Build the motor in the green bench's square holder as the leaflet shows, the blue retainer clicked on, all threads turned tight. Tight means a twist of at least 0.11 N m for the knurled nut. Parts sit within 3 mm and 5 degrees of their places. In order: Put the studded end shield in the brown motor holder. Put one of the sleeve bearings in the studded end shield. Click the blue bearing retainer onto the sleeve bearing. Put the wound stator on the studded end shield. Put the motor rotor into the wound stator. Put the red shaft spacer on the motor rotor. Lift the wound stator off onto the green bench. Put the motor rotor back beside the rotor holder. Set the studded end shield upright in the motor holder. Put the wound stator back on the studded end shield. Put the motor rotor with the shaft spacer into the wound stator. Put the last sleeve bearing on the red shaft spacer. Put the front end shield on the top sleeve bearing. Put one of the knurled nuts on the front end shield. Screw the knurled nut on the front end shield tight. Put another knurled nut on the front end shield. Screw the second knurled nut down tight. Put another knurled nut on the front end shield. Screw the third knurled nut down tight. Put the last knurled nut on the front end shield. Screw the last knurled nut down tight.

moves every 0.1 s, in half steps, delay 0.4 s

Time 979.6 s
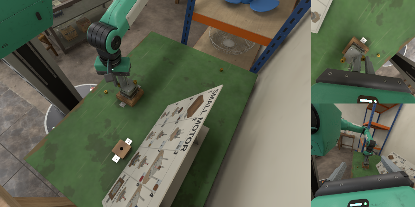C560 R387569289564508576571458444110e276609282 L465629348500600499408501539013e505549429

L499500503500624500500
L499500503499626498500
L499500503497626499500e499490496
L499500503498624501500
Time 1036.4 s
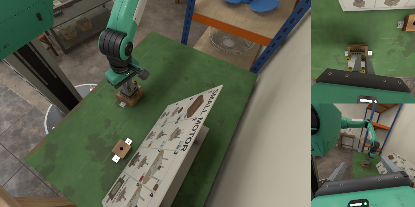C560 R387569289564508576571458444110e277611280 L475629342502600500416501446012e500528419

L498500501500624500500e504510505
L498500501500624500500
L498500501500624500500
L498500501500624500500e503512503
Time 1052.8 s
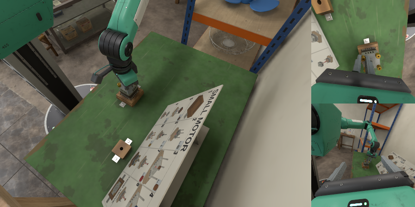C560 R387569289564508576571458444110e277611281 L475629342502600500463501593013e502533421

L497498503501626502500
L497498503502626499500e501506497
L497498503502626499500
L497498503502626499500e499502498
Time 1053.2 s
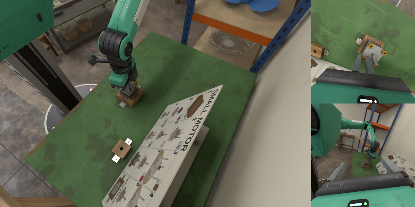C560 R387569289564508576571458444110e277611280 L475629342502600499549499587013e502534421

L499498503500616500500
L499498503500574500500
L499498503500530500500
hold
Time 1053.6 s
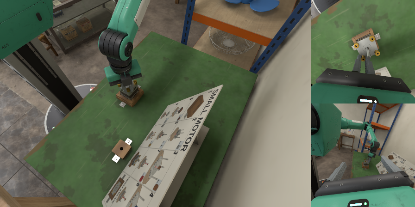C560 R387570289564508576571458444110e277611280 L475629342502600500599498515013e502535422

hold
L499498504499452498510
L499498504499406498507e499494496
L499498503498386501500
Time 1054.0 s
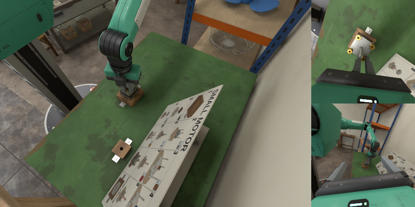C560 R387569289564508576571458444110e277611280 L475629342502600500598498482013e502535422

L498498501498384501500e499494496
L499500503498384501500
L501498502500384500500
L499500503498384501500e499494496
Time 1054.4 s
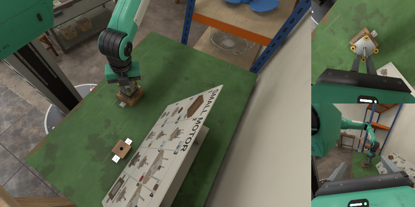C560 R387569289564508576571458444110e277611280 L475629342502600499594498533020e502535422

L499498503498384501500
L499498503498384501500
L499498503498382501500e499496496
L499498503498382501500
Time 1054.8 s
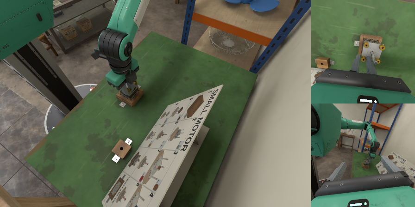C560 R387569289564508576571458444110e277611280 L475629342502600500538499592020e502534421

L499498503500384500500e498494494
L499500503500384500500
L501498502498384501500e496490495
L501498502498384501500
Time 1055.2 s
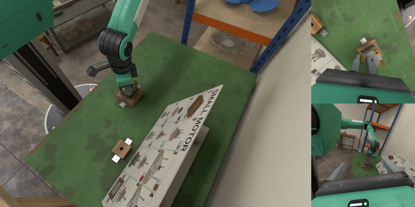C560 R387569289564508576571458444110e277611280 L475629342502600499447502585020e502532421

L499498503498384501500
L499498503500384500500
L499498504500384500500e496486493
L499498503500384500500
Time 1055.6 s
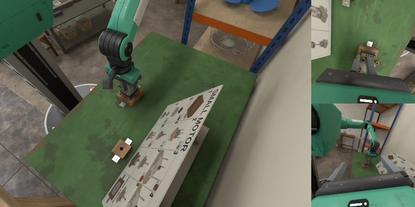C560 R387569289564508576571458444110e277611280 L475629342502600500404502528020e501531420

L499498503499384498500
L501498502497384499500
L501500502498384501500
L499500503498384501500e495488491
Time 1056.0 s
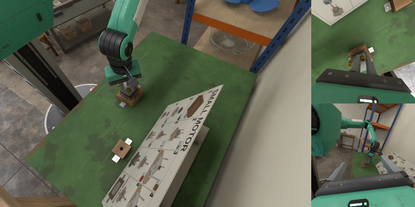C560 R387569289564508576571458444110e277611280 L475629342502600500415501448020e500528419

L499500503500384500500
L499498503500384500500
L499498503500382500500
L499498503498382501500e495486491
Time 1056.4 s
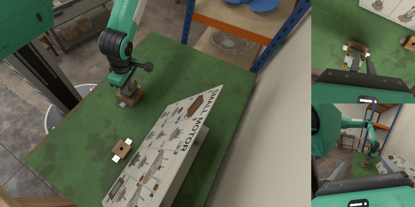C560 R387569289564508576571458444110e277611280 L475629342502600499481500402020e500527418

L499498503498392501500
L499498503500430500500
hold
L501498502500496500500
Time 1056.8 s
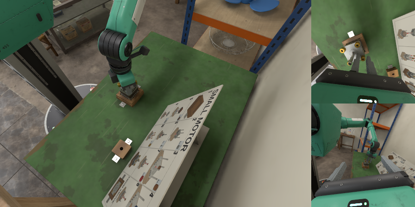C560 R387569289564508576571458444110e277611280 L475629342502600499569498427020e499524416

hold
L499498503500508500480
L499498503500550500500
L499498503500596500500e504512505
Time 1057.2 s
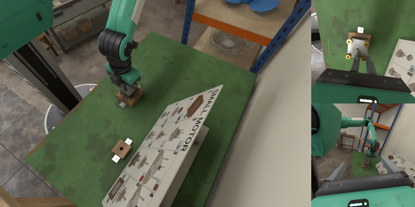C560 R387569289564508576571458444110e277611280 L475629342502600500582498443020e498523416

L499498503500620500500
L501498502500624500500
L501498502500626500500e506514506
L501498502500626500500
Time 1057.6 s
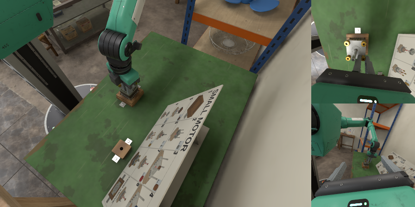C560 R387569289564508576571458444110e277611280 L475629342502600500559499419012e499524416

L501498502500624500500
L500498500500624500500e503512503
L500498500499626498500
L500498500499626498500
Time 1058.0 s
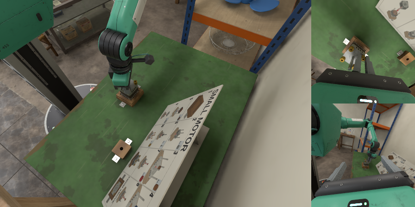C560 R387569289564508576571458444110e277611280 L475629342502600500473500404012e500527418

L500498500500624500500e503510503
L500498500500624500500
L500498500500626500500
L498498501500626500500e503512503
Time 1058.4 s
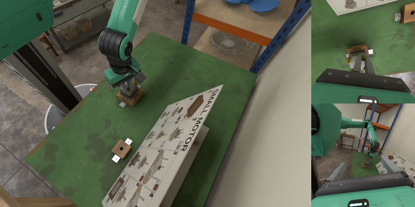C560 R387569289564508576571458444110e277611280 L475629342502600500404502472012e501529419

L498498501500624500500
L498498501500620500500e501504502
L498498501500598500500
L496498501500574500500
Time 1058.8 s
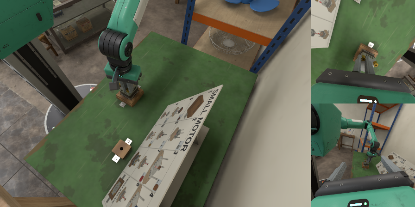C560 R387569289564508576571458444110e277611280 L475629342502600500418502557012e501531420

L496498501500560500500
L496498501500558500500
L496498501500558500500e502504499
L496498501500558500500
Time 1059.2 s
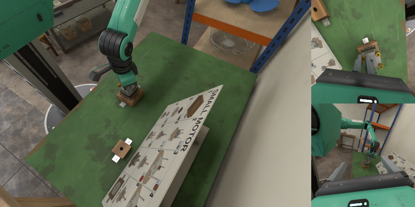C560 R387569289564508576571458444110e277611280 L475629342502600500465501594012e502532421

L496498501501558502500
L496498501501554502500e500502500
L496498501500542500500
L496498501500528500500
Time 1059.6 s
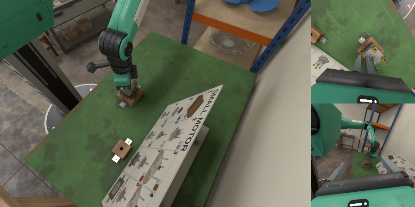C560 R387569289564508576571458444110e277611281 L475629342503600500506500600012e502533421

L496498501500522500500
L497498503498520501500
L497498503498520501500
L499498503500496500500
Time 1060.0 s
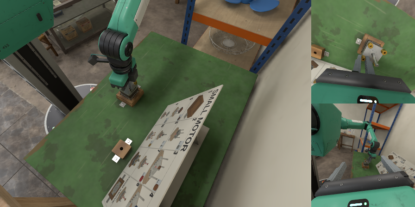C560 R387569289564508576571458444110e277611280 L475629342503600500537499593012e502533421

hold
hold
hold
hold
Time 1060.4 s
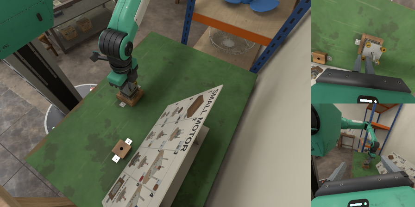C560 R387569289564508576571458444110e277611280 L475629342503600499543499590012e502534421

L499498503500532500500
L499498503500560500500
L499498503500550500500
hold
hold
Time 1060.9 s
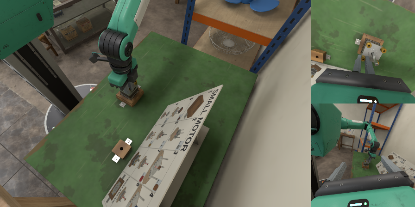C560 R387569289564508576571458444110e277611280 L475629342503600500547499588012e502534421

L501498502502502499500
hold
hold
L499498503500522500500e499496496
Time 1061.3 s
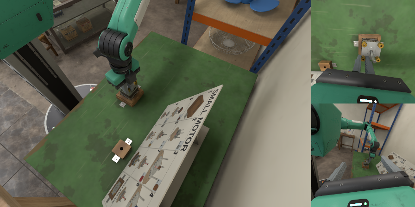C560 R387569289564508576571458444110e277611280 L475629342502600499565499576012e502535422

L501498502500542500500
L499498503500534500500
hold
hold
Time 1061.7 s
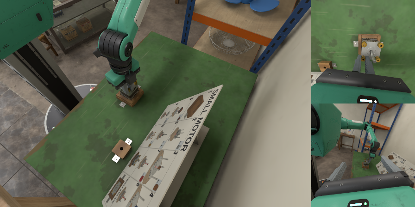C560 R387569289564508576571458444110e277611280 L475629342502600500569498572013e502534421

L499498503500524500500
L499498503500542500500
L499498503500534500500
hold
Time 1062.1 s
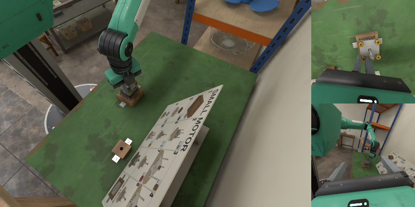C560 R387569289564508576571458444110e277611280 L475629342502600500579498561013e502534421

hold
hold
L501498502499522498500
L501498502501540497500e499496496
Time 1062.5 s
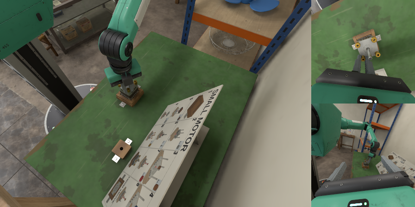C560 R387569289564508576571458444110e277611280 L475629342502600500590498544013e502535422

L499498503502532499500
hold
L499498504500502500500
hold
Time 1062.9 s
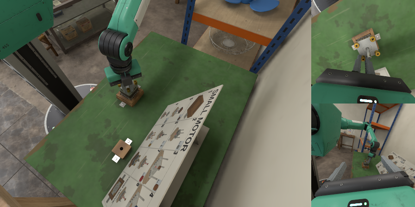C560 R387569289564508576571458444110e277611280 L475629342503600499595498531012e502535422

L499498504500504500500
L499498503500522500500
L501498502500540500500
L501498502500532500500
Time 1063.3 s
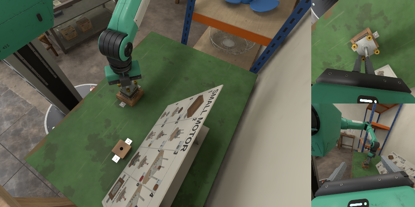C560 R387569289564508576571458444110e277611280 L475629342502600500597498525012e502535422

hold
L501498504499504498500
hold
hold
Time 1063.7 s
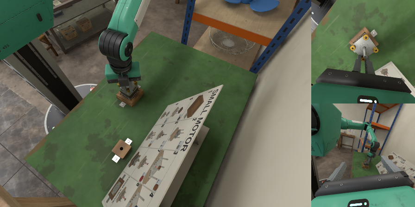C560 R387569289564508576571458444110e277611280 L475629342502600500600498507012e502536422

L501498504502500499510
L501498504502500499508
hold
hold
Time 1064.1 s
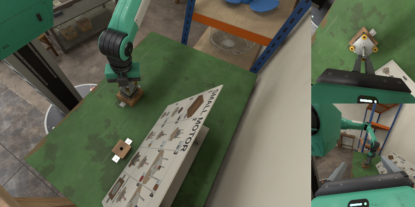C560 R387569289564508576571458444110e277611280 L475629342502600499600498506012e502536422

hold
hold
L499474503
L499448503e495466510
L499426503
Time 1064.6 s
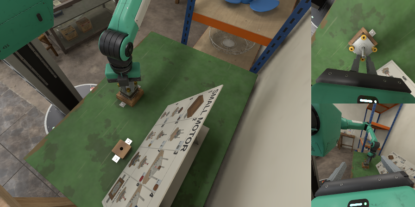C560 R387569289564508576571458444110e277611280 L475629342502600500600498506020e502535422

L498422505
L493424517
L484434535
L471458565
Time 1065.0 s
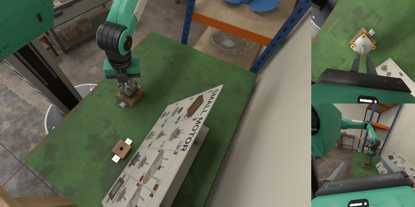C560 R387569289564508576571458444110e277611280 L475620342503600500600497506020e501530424

L459480590500500500540e499482572
L455496604e497486579
L455500604e495492580
L457504597500500500500e493500574
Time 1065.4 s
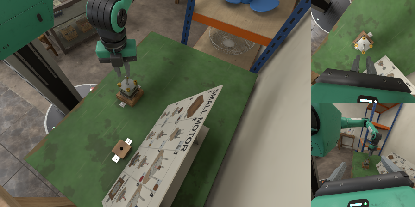C560 R387569289564508576571458444110e277611280 L471607351503600500600497506020e501523432

L461502585e493502566
L471502563e493504549
L481502544e495504534
L491500522
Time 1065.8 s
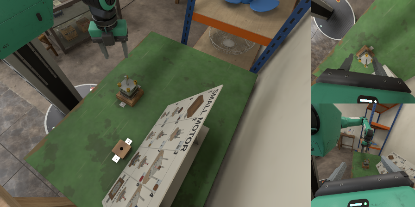C560 R387569289564508576571458444110e277611280 L463607369503600500600497506060e500521449

hold
L499500503
L499500503
hold
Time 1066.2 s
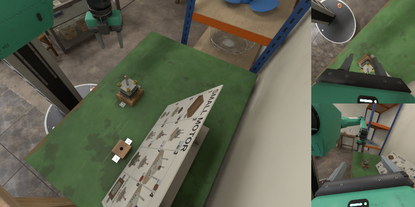C560 R387569289564508576571458444110e277611280 L459608379503600500600497506060e499522457

hold
hold
hold
hold
